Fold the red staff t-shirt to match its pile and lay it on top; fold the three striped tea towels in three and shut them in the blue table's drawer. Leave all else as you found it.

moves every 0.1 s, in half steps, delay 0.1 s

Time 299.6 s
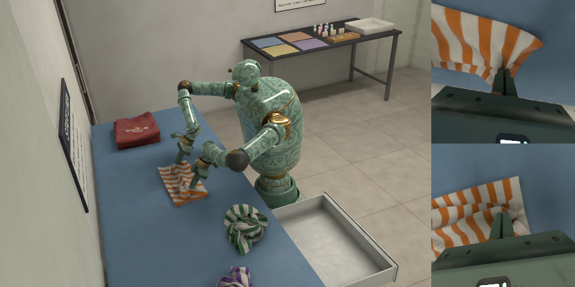C531 R422783684450585483466499594002e439703757 L444782627451585481536500407002e505714577

R489522496509500471500 L488522495512500471500
R492518497510500472500 L490520495510500472500
R493518498510500472500 L492520497510500472500
R493518498510500472500 L493518498509500474500
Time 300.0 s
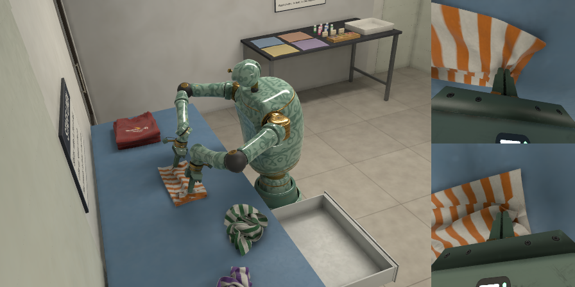C531 R419787683469595489466500594002e438705755 L442787626470595488536499407002e503715579

R493516498507500475500 L493516498509500476500
R497508497505500485500 L497508500507500486500
L500502500503500495500
hold
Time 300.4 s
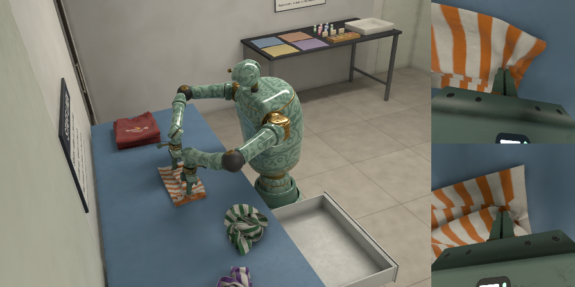C531 R418790683484598494466500594002e438708752 L440790625483598493535500406002e500716581

hold
hold
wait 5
R501502502 L502502499
hold
